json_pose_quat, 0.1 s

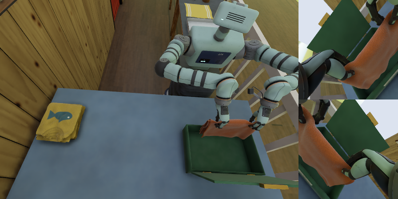R 595 -72 1051, -3 0 -100, 99 14 -3, 5, tips 15 33 103, 19 51 105, 4 52 105. L 595 94 1051, -2 0 -100, -99 14 2, 6, tips 12 -31 104, 17 -50 105, 3 -51 105. Base. Camera 899 -422 1697, -53 2 -85, -4 100 5
{"right": {"position": [0.595, -0.072, 1.051], "rotation": [0.009, -0.657, -0.754, 0.010], "gripper": 0.005, "thumb": [0.015, 0.033, 0.103], "index": [0.019, 0.051, 0.105], "middle": [0.004, 0.052, 0.105]}, "left": {"position": [0.595, 0.094, 1.051], "rotation": [0.009, 0.656, -0.755, -0.009], "gripper": 0.006, "thumb": [0.012, -0.031, 0.104], "index": [0.017, -0.050, 0.105], "middle": [0.003, -0.051, 0.105]}, "base": [0.000, 0.000, 0.000]}

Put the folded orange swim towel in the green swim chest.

{"right": {"position": [0.602, -0.071, 1.037], "rotation": [0.015, -0.656, -0.754, 0.016], "gripper": 0.000, "thumb": [0.015, 0.049, 0.096], "index": [0.017, 0.037, 0.100], "middle": [0.004, 0.045, 0.102]}, "left": {"position": [0.602, 0.094, 1.037], "rotation": [0.018, 0.655, -0.755, -0.014], "gripper": 0.000, "thumb": [0.015, -0.050, 0.096], "index": [0.017, -0.037, 0.100], "middle": [0.004, -0.044, 0.102]}}
